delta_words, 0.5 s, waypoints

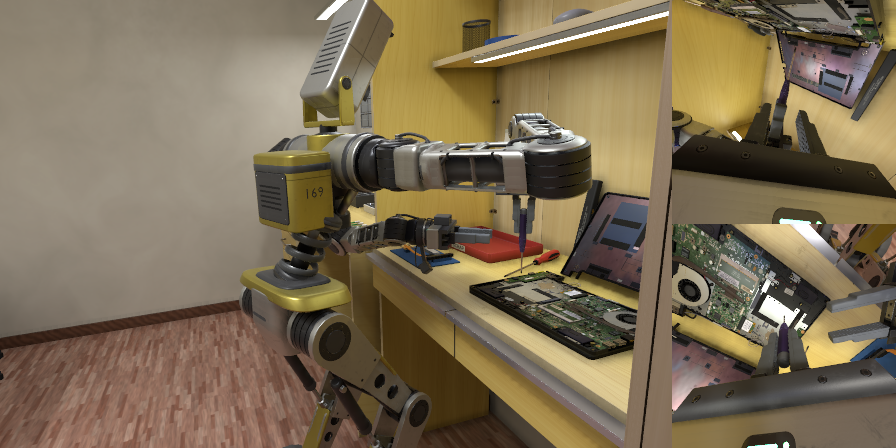R 392 235 918, 0 100 0, -90 0 43, 13. L 323 259 952, 90 0 -43, 43 0 90, 36. Base. Camera 399, -1 22 98, 100 5 0

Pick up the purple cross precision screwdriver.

R right 27 up 1 near 28 cw 55 close 13 L right 0 tipaway 0 B500500500
